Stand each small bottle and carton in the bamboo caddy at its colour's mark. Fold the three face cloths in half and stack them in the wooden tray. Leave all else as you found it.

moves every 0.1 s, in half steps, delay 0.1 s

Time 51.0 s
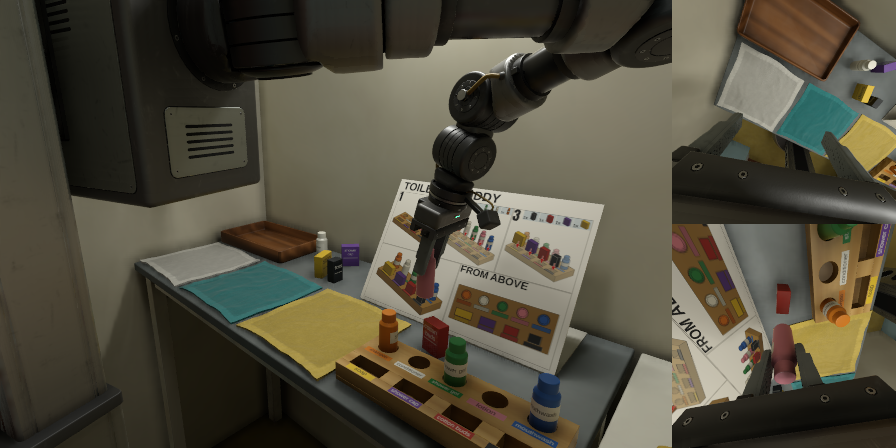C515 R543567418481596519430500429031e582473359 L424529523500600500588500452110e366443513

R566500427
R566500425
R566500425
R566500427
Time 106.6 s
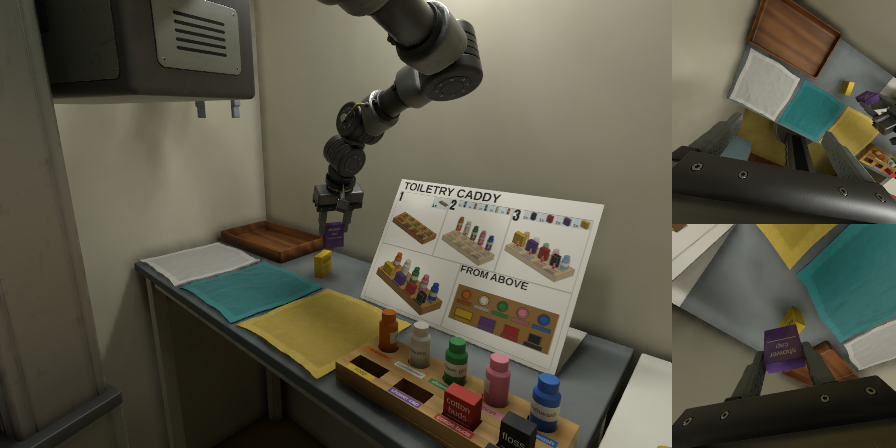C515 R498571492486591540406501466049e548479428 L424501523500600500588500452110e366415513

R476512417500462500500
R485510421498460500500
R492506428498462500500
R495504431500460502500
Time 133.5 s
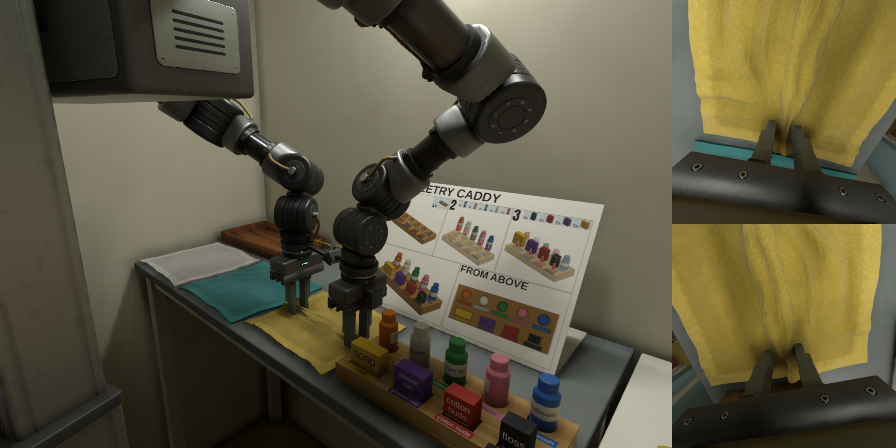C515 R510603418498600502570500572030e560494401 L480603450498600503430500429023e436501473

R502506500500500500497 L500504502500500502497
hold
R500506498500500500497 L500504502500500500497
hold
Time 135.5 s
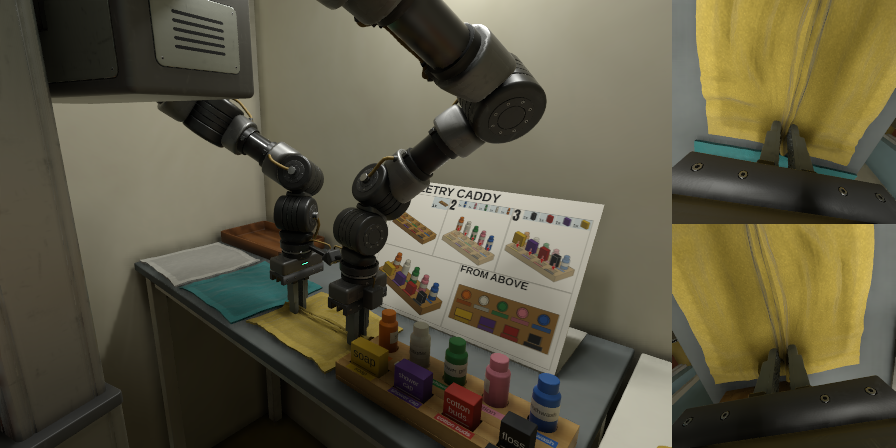C515 R510603418498600502570500572013e560494402 L480603450498600502430500429011e436501473

R502488500e505488505 L498488502
R502476500500500500497e509482504 L500476502500500502497
R502464500e512478503 L500464500
R500454500e513470505 L498452500
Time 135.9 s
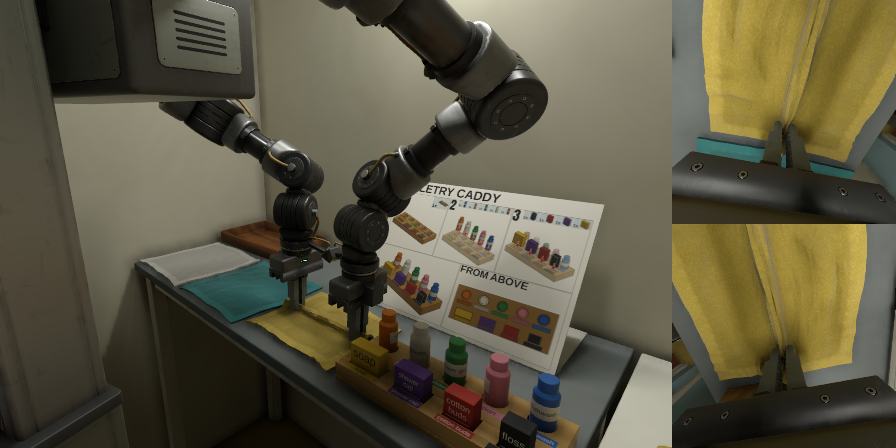C515 R511601418498600502570500572007e561493402 L480601450498600502430500429007e436500475

R502448502e515466507 L498448502
R502442502e514462509 L501442504
R501440504e514462511 L501442504
R503438505e511458513 L501438506
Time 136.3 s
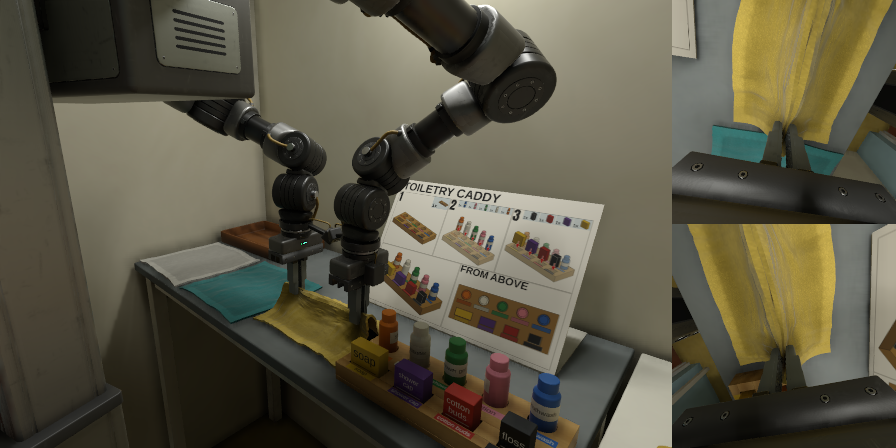C515 R511591419498600503570500572007e564486403 L480591450498600502430500429007e436494479

R505440507500500500500e511456513 L503440507502500500500e512454521
R509444514502500500500e513456507 L509444514504500501500e521442515
R515450524506500501500e516458500 L515450524506500501500e529434509
R523454536508500502500 L521454535507498504500e530434503
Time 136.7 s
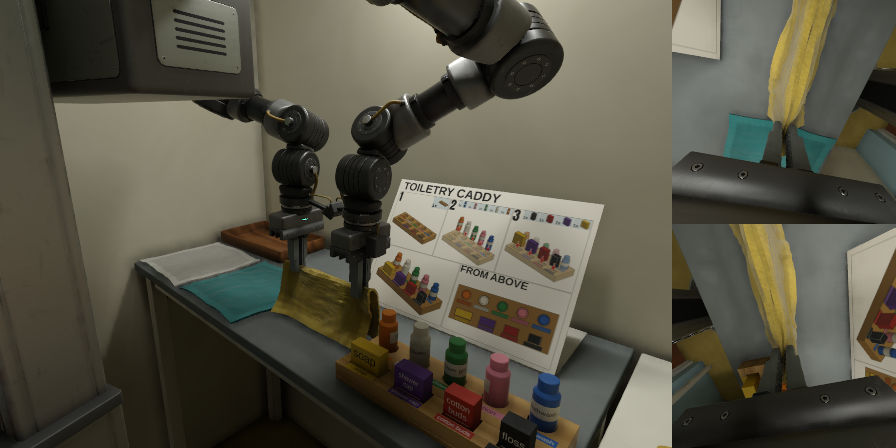C515 R512578420498600503570499572007e566478405 L481579452498600504430501429007e438485483

R528458541510500502500 L526458541509498504500
R529460545510500502500 L529458545511500505500
R529460545510500502500 L529458545512500503500
R528458547512500503500 L528458547512500503500
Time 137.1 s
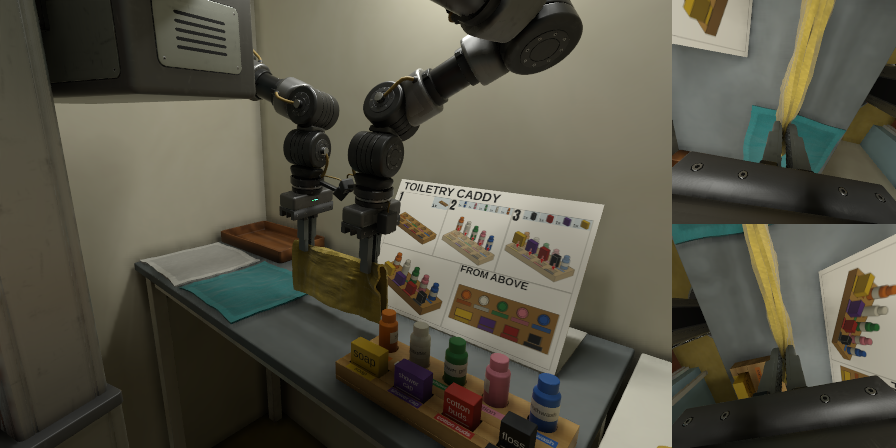C515 R517570428496599509570496572007e570469403 L486570460496599510430504429007e444474483

R529460545512500503500 L527460545510500502500
R522466538510498502500 L524466538510500502500e519460488
R519474527506498501500 L518476529508500502500e520462486
R509486514504500501500 L509488516e512472492
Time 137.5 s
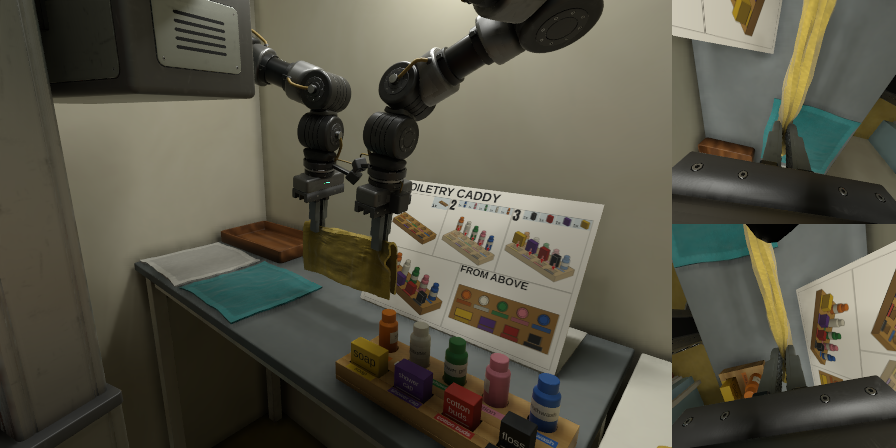C515 R522562437494598517570492571007e573463398 L491562468494598516430507429007e447467481

hold
R500500500
L500498502
hold
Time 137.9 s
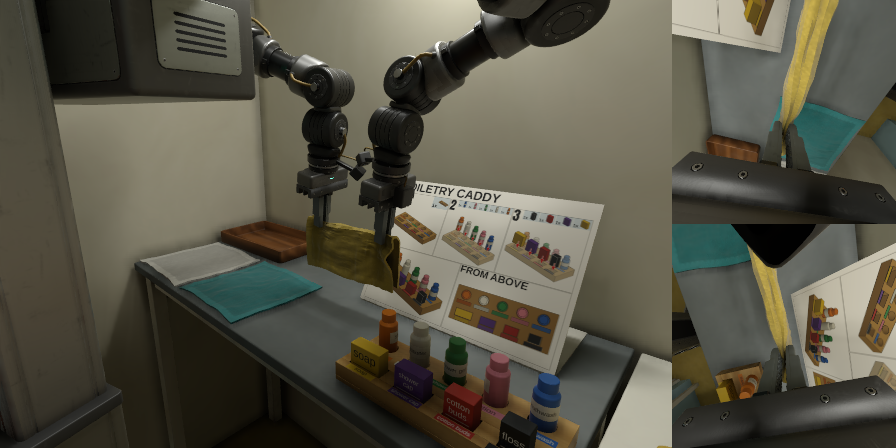C515 R524560439493598518570491571007e574462397 L492560470494598518430508429007e449463480

hold
hold
R500500498
hold
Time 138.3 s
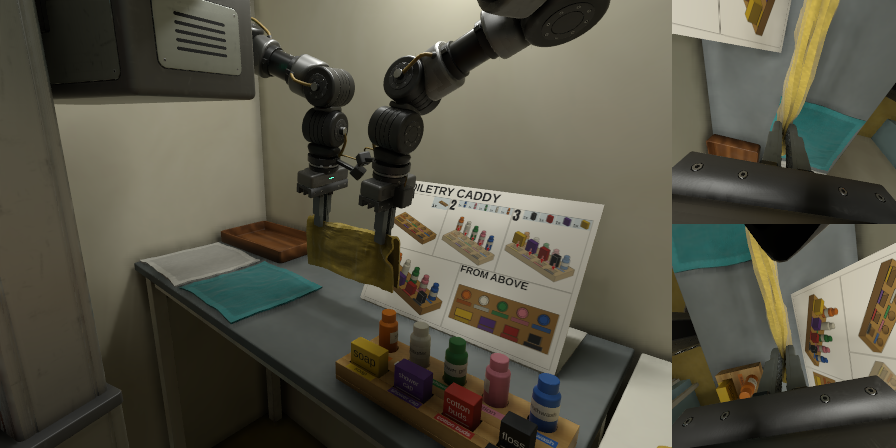C515 R524560439493598518570491571007e574462397 L492560470494598518430508429007e449463480

hold
hold
hold
hold
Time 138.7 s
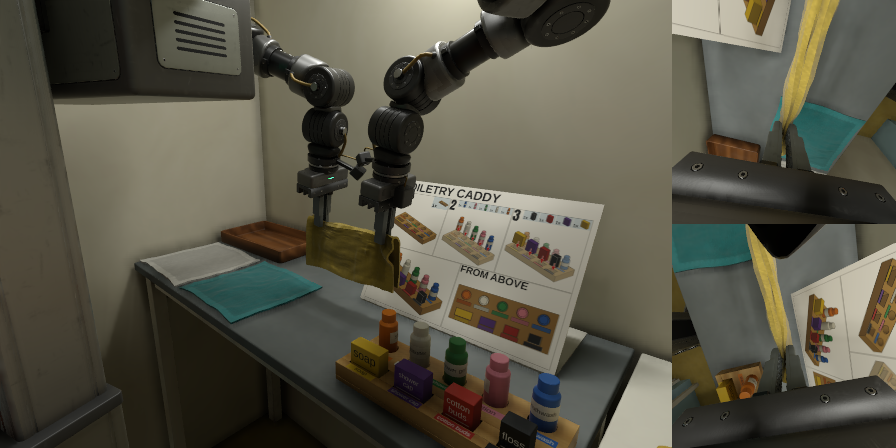C515 R524560439493598518570491571007e574462397 L492560470494598518430508429007e449463480

hold
hold
hold
hold
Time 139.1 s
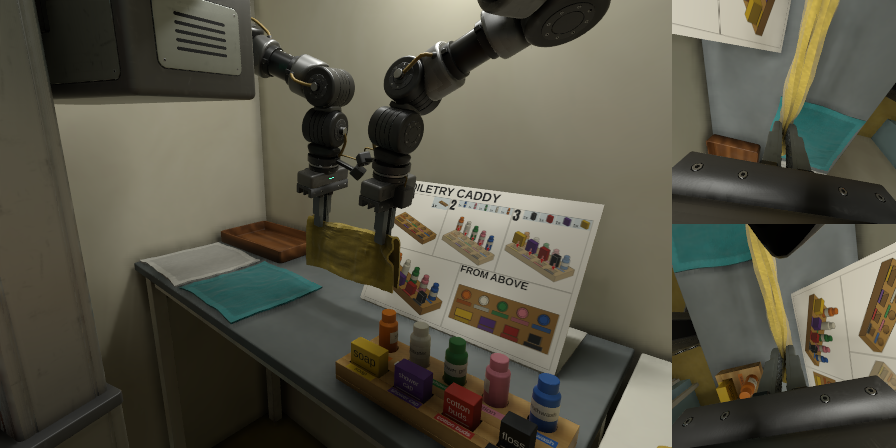C515 R524560439493598518570491571007e574462397 L492560470494598518430508429007e449463480

hold
hold
hold
hold
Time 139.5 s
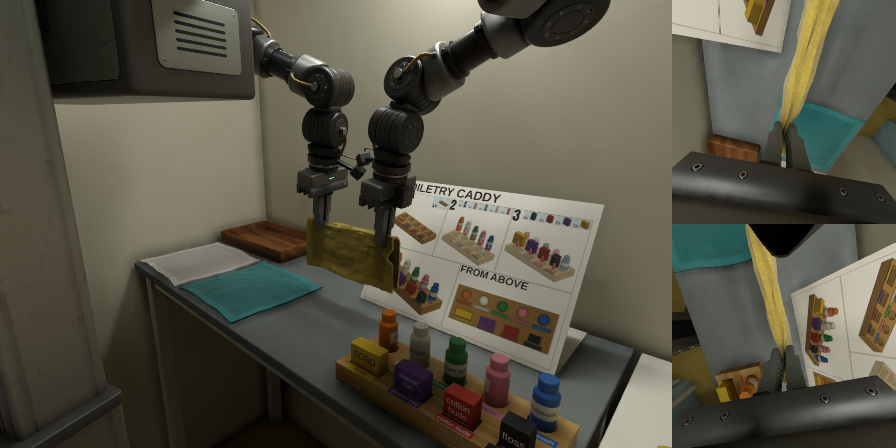C515 R524560439493598518570491571007e574462397 L492560470494598518430508429007e449463480

hold
hold
B500500509
B500500524
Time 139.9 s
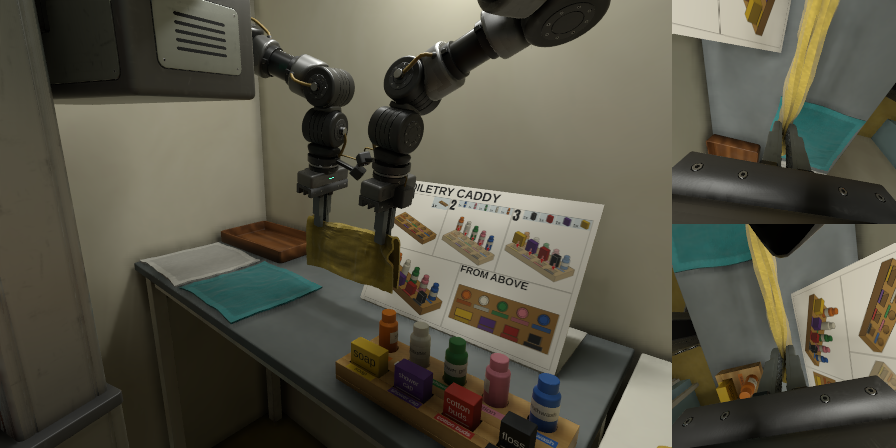C515 R524560439493598518570491571007e574462397 L492560470494598518430508429007e449463480

R498500502 B500500543
L493500505500498500500 B500500556
R495500505 B500500565
B500500567
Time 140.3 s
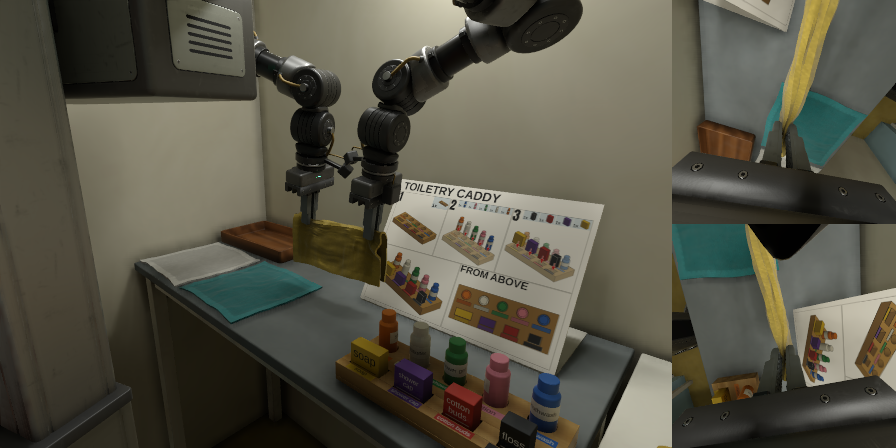C515 R517560449491598518562491578007e571462413 L482560477491598517438508422007e438463483

B500500562
B500500551
B500500535
L502500498 B500500517
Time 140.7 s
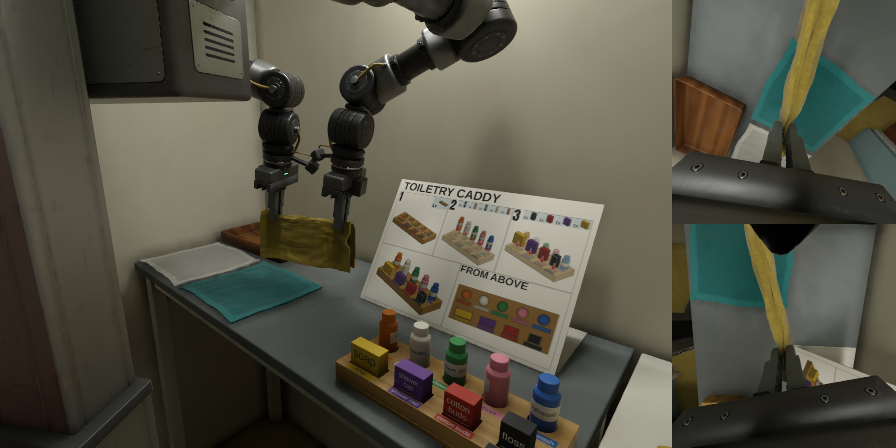C515 R501560466489598516547491588007e562462440 L462560487489598515454508412007e418463484

R505500497 L504500499
hold
hold
hold
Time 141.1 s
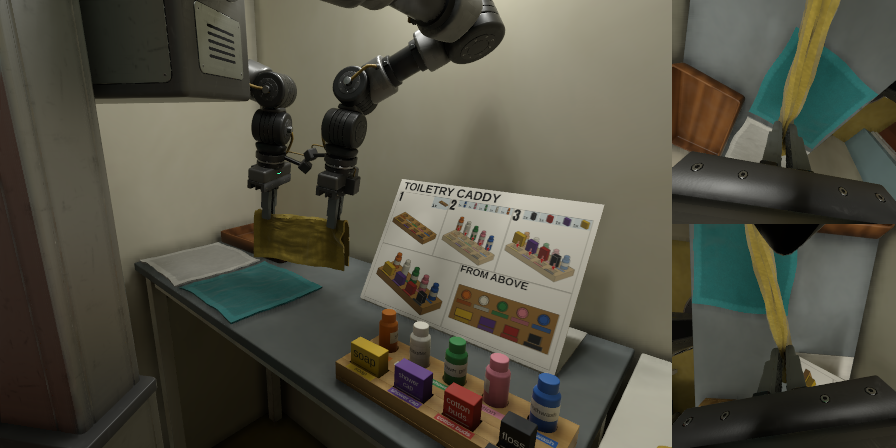C515 R499560468488598515544491589007e560462444 L460560488488598515456508410007e415463484

R498498500
hold
hold
hold
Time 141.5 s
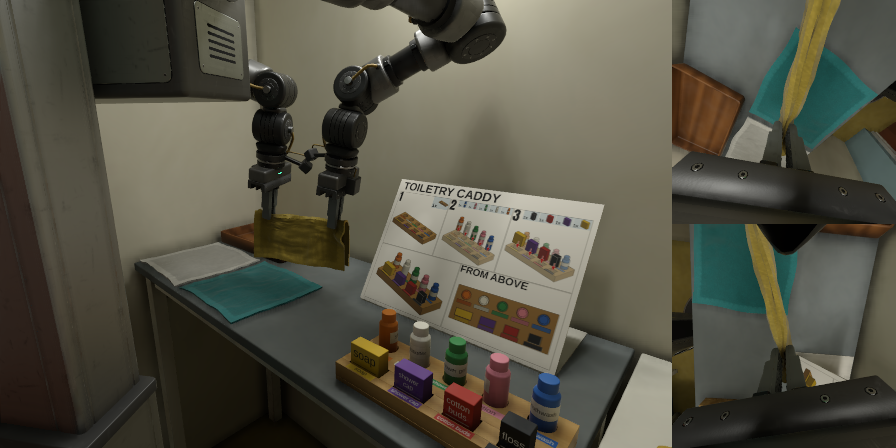C515 R499560468488598515544491589007e561462444 L460560488488598515456508410007e416463484

hold
hold
hold
R498498500e500502500 L498498500e500502502
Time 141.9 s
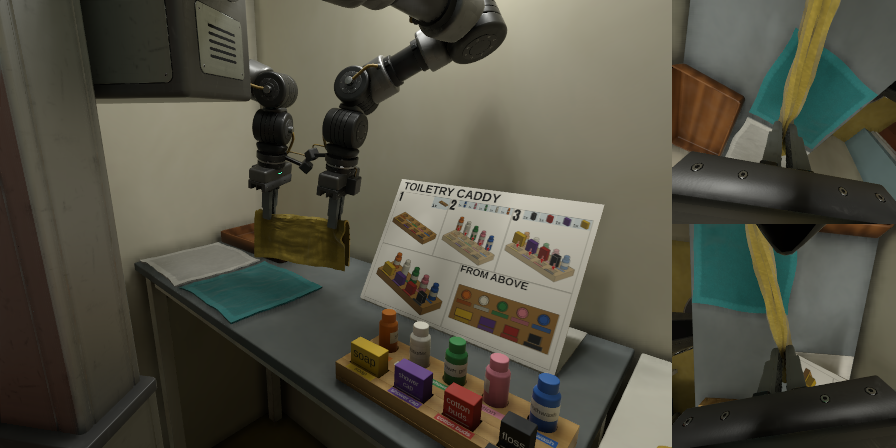C515 R500560468488598516544491589007e561462444 L460560488488598515456508411007e416463484

Re502504500 Le497504503
Re502504500 Le497506505
Re502504500 Le497506505
Re502506500 L500498500e497508505
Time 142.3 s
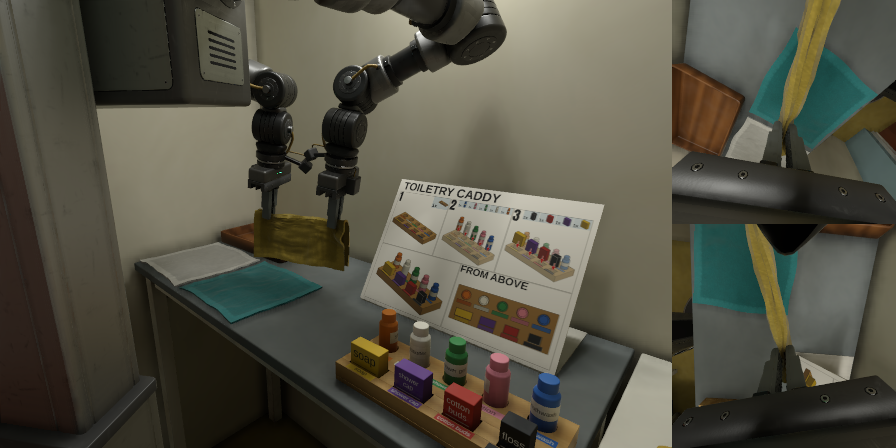C515 R499560468488598516544491589007e561463444 L460560488488598515456509411007e415464484

R500498500e502506500 Le497510505
Re502508500 Le497510505
Re502508500 Le497510505
Re502510500 Le497512505
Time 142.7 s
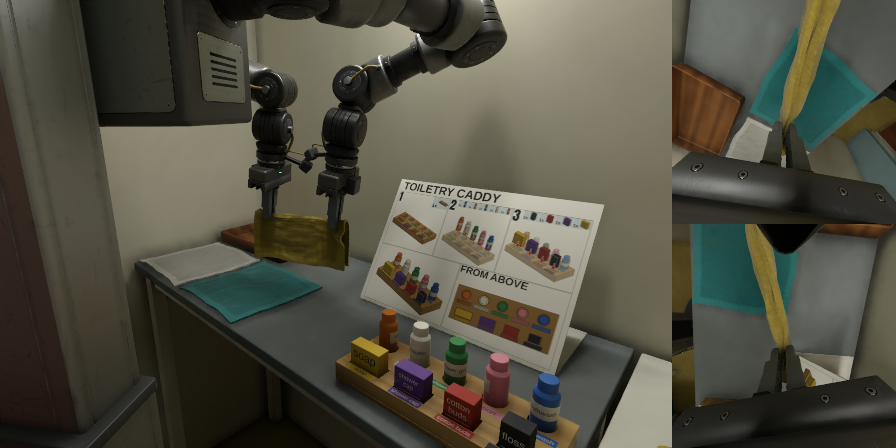C515 R499560468488598516544491589007e561464444 L460560488488598515456508411007e415466485

Re502508498 Le494514507
Re502510498 Le495514505
Re503510497 Le495514505
Re501510496 Le495516503
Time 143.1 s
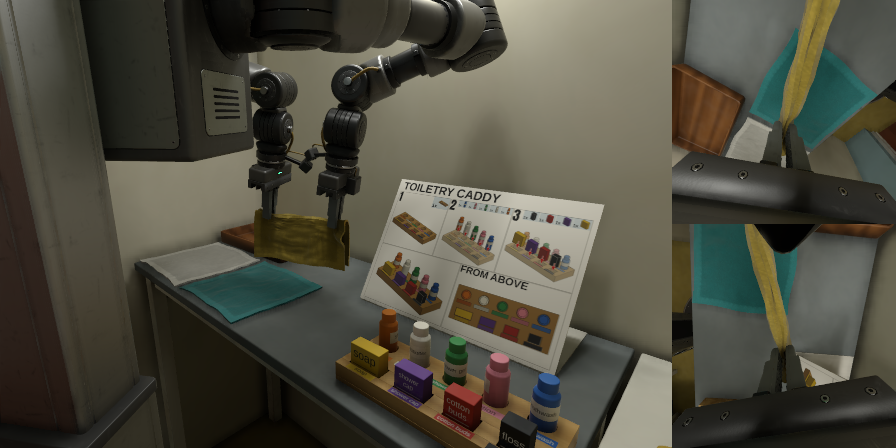C515 R499560468488598516544491589007e562466444 L460560488488598515456509411007e414469486

Re501510496 Le496516501
Re501510494 Le496514501
Re501508494 Le498508500
Re501508494 Le498504498
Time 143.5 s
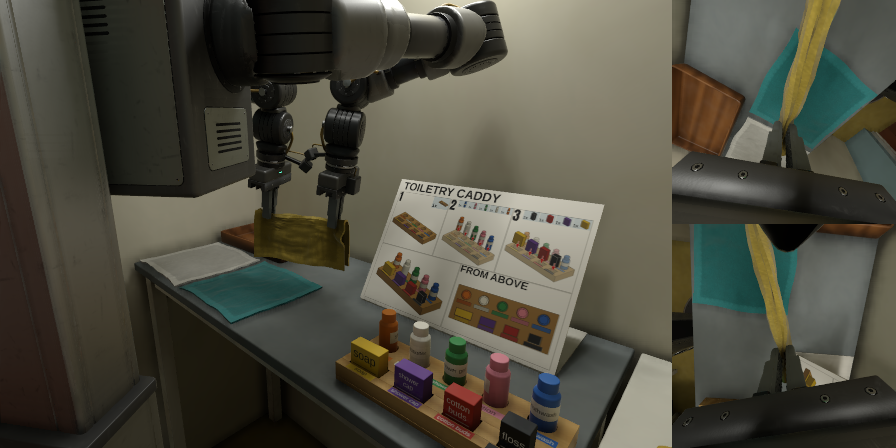C515 R499560468488598516544491589007e562469443 L460560488488598515456508410007e413472487

R500500500e501508494 Le498504498
Re499508494 L500502500e498504498
Re499506494 Le498504498
Re499506496 Le498502498
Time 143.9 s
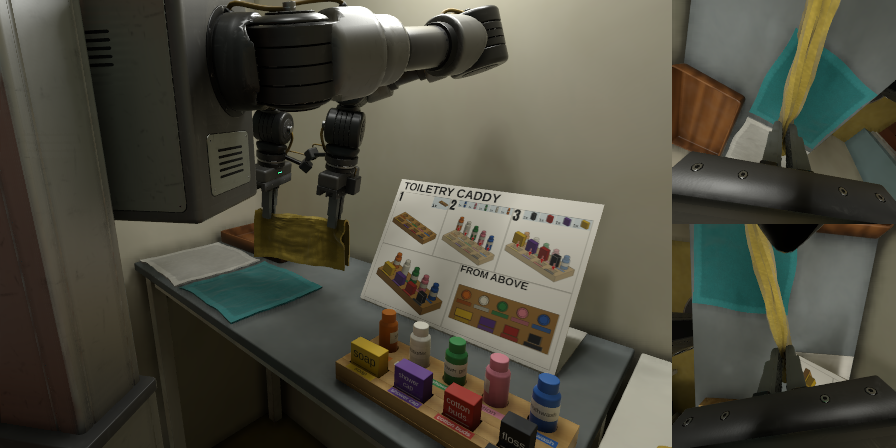C515 R499560468488598516544491589007e562470442 L460560488488598515456508410007e412473486

Re501506496 L498502500e498502500
Re500504498 Le498502500
R500502500
hold
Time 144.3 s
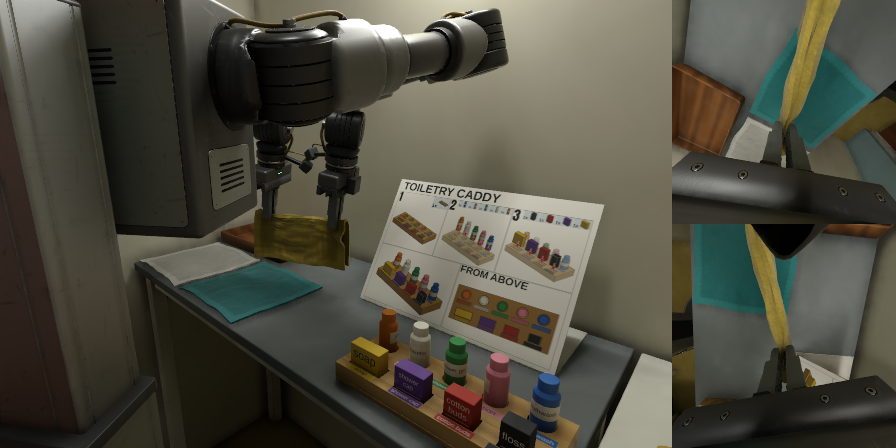C515 R499560468488598516544491589007e562471441 L460560488488598515456508411007e412473486

hold
hold
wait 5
R493500513502502498500 L493500515502502498500e491488502
R483500529505504497500 L486500534505504497500e485472503
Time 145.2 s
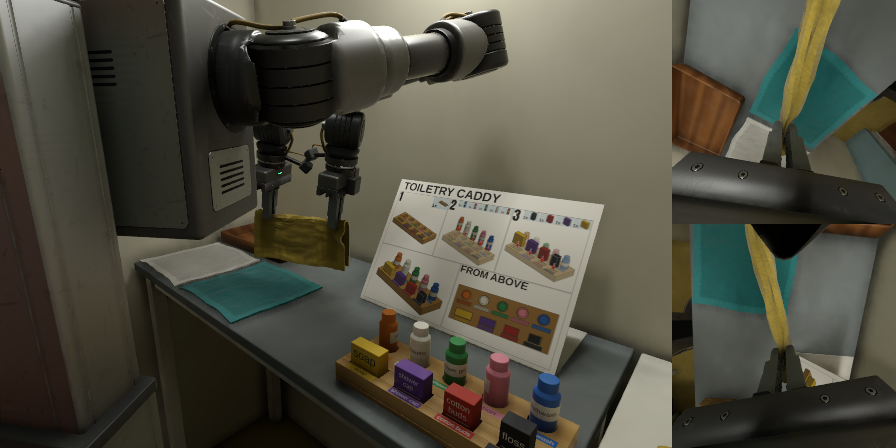C515 R499560468488598515544491589007e562472441 L460560488488598515456508410007e412473486

R473500549509504496500 L477500556509504496500e474468508
R468500562512506494500 L472500572512506494500e466478515
R464500570513508495500 L469500581513508495500
R463500572513508495500 L469500581513508495500
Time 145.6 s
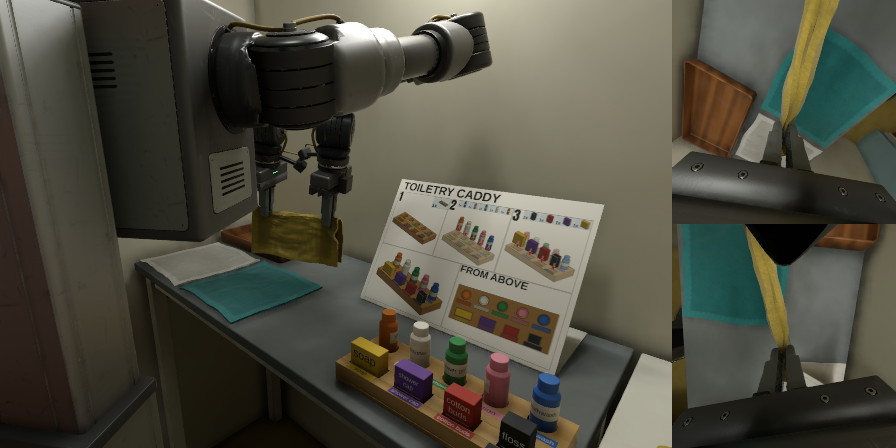C515 R495560476491597521547486587007e556471448 L456560498491597521453514413007e407468488

R463500572513508495500 L471500582514506493500
R464500570513508495500 L471500582514506493500
R464498570514508493500e443494543 L472500580513508495500
R464498570514508493500e442496540 L470500579513508495500
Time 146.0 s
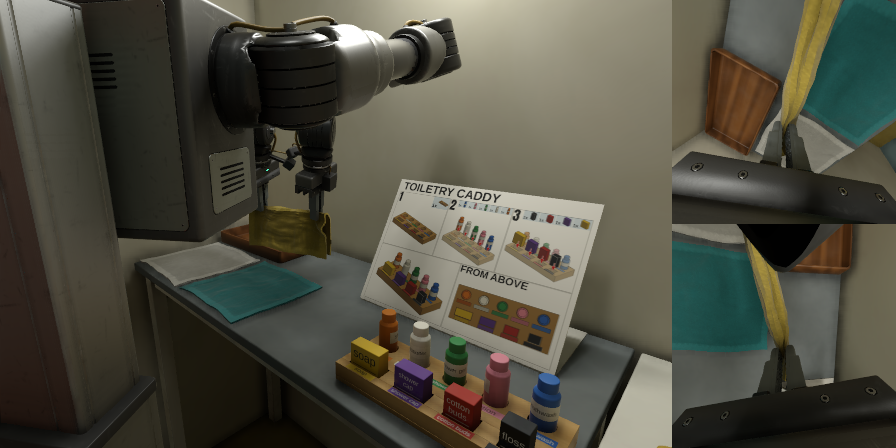C515 R488560491496595530551477583007e545471458 L450560514496596529450524417007e398468492

R464498570514508493500e440498538 L470500579514508493500
R464500570513508495500e439504535 L470500579514508493500
R464500570515508495500e440500532 L472500580516508493500
R464500570515508495500e440504530 L472500580515508495500
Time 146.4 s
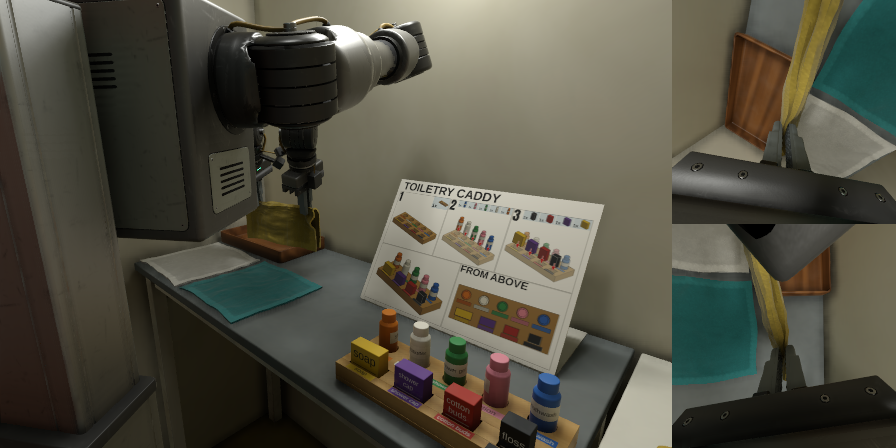C515 R481560505502593538554467578007e533471465 L445560530502593538447533422007e390469495

R466500568514508493500 L472498580513508495500
R466500568514508493500 L472498580513508495500
R464498568514508493500 L472498580514508493500
R464498568513506495500 L470498577514508493500e463510510
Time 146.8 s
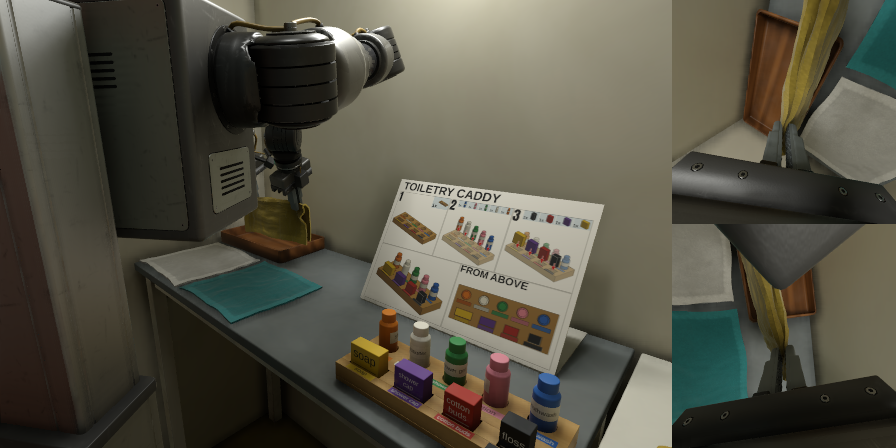C515 R474560519508588546557458571007e520472471 L439560546507589546444541428007e382471498

R466498568513508495500 L470498577514508493500e465510509
R468500569513508495500 L474500578516508493500
R473502566514506493500 L479502575516506493500e467532509
R482504562514504493500 L486504571514506493500e474538508
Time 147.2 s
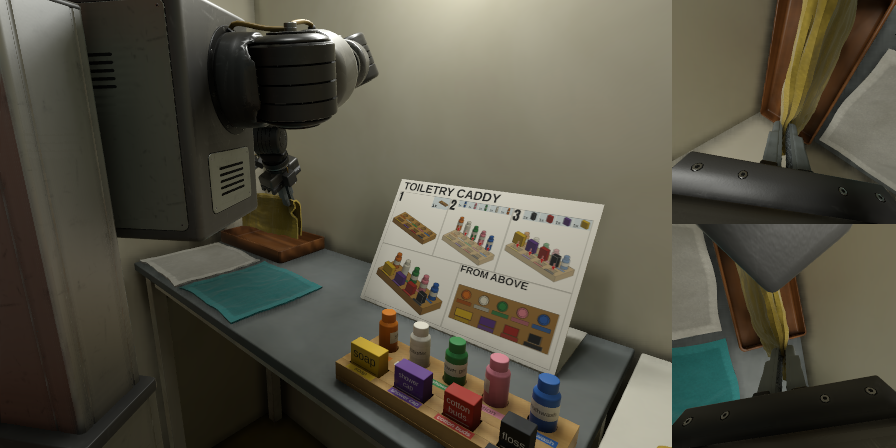C515 R466560533514584553558450564007e507475475 L433560562514584553442550436007e375473500

R498510555514502491500 L499510559514504493500
R512516548514500491500 L511516552514500491500
R523520544514500491500 L521520544514498491500
R525520545514500491500 L523520544515498489500
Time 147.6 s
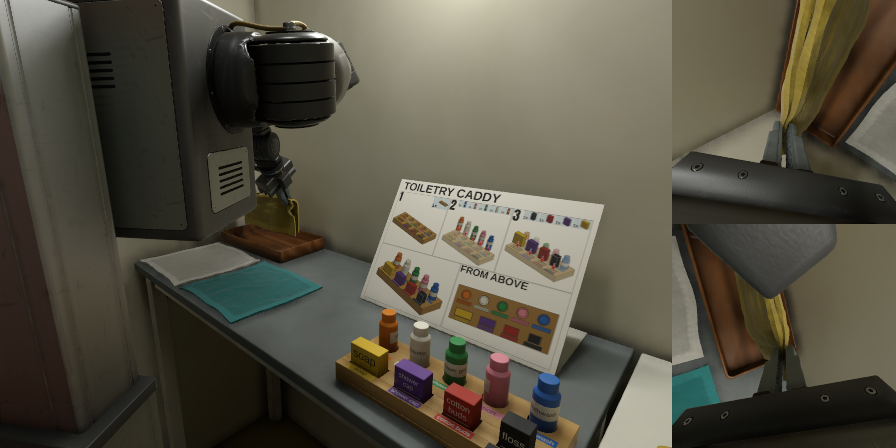C515 R465562544519578560556441558007e499479477 L432562575519578560443559442007e373481501

R525522545513500489500 L523520544515500489500
R523522542513498489500 L520520546513500489500
R523520542513498489500 L521520544512498490500
R524520540512498490500 L521518542512498490500
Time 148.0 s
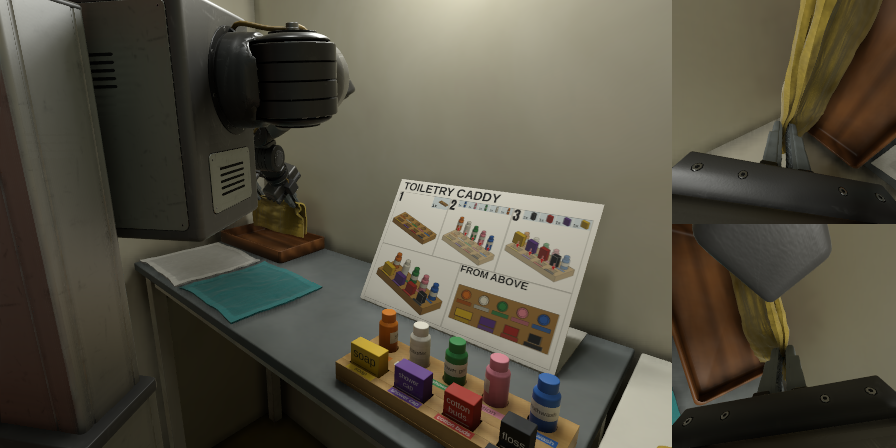C515 R469566553524571566552433553007e496484478 L437567584524571566448567447007e377490501

R523516534512498492500 L519514535512498492500
R517512524510498494500 L512510527510500494500
R508506512 L507506514
hold
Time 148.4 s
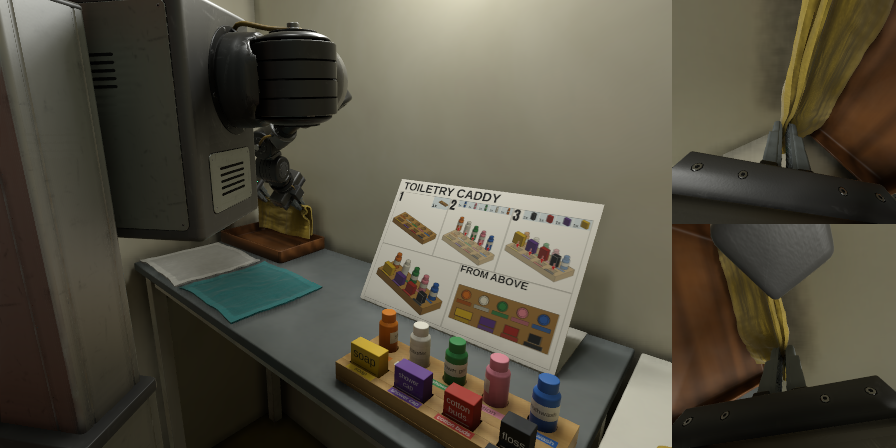C515 R473570560527564572547426548007e494489478 L441570591527565571452573451007e383498499

R502500498 L498498500502498498500
hold
hold
L500500502
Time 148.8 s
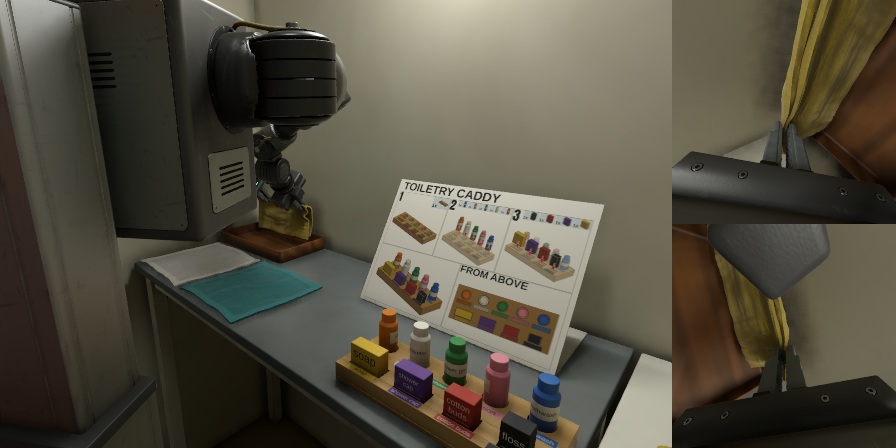C515 R473570561527564572547426548007e494489478 L441570591527564572453574452007e383499499

hold
hold
hold
hold
